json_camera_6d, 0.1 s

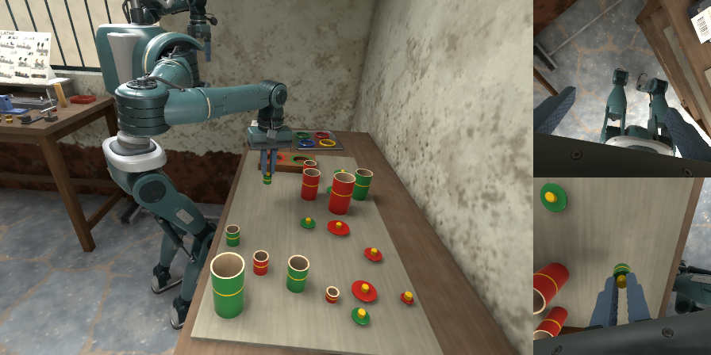R 4 -23 773, -4 86 50, -97 9 -24, 12. L -278 -514 1167, -4 86 51, 63 41 -65, 110. Base. Camera 1321, 4 -86 -51
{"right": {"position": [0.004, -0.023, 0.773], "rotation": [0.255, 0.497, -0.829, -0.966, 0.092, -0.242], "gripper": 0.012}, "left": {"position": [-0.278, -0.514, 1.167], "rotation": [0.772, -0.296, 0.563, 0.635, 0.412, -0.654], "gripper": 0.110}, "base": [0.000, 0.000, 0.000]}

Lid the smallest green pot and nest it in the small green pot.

{"right": {"position": [-0.003, -0.013, 0.759], "rotation": [0.255, 0.495, -0.831, -0.966, 0.090, -0.243], "gripper": 0.000}, "left": {"position": [-0.278, -0.514, 1.167], "rotation": [0.772, -0.296, 0.563, 0.635, 0.413, -0.653], "gripper": 0.110}, "base": [0.000, 0.000, 0.000]}
